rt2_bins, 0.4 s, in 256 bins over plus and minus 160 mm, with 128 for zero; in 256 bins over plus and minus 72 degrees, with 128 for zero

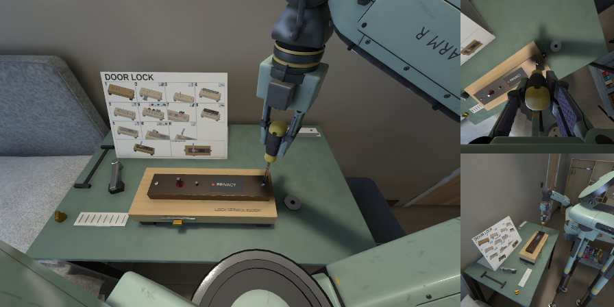R 507 45 281, 0 0 -100, -20 -98 0, 31. Base. Head 22 48. Camera 230 29 534, 62 25 -74, 37 -93 0

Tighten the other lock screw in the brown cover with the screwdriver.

0 129 128 128 128 128 215 255 128 128 128 128 128
